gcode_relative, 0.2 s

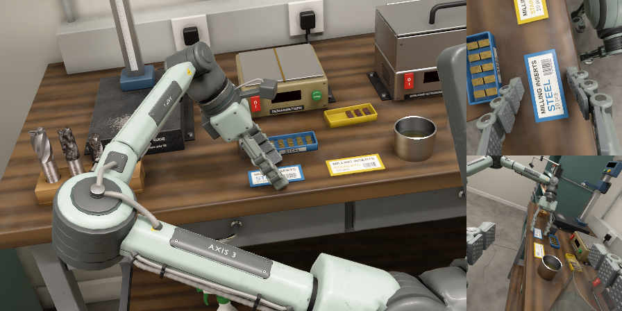R 391 -120 221, 13 99 -7, 98 -11 19, 116. L 490 302 22, 0 -47 -88, -100 0 0, 60. Camera -320 373 627, 82 0 -58, -8 -99 -11

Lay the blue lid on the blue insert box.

T2 G91 G1 X0.4 Y-0.5 Z-0.6 A0.0 B0.0 C0.0 S34.9
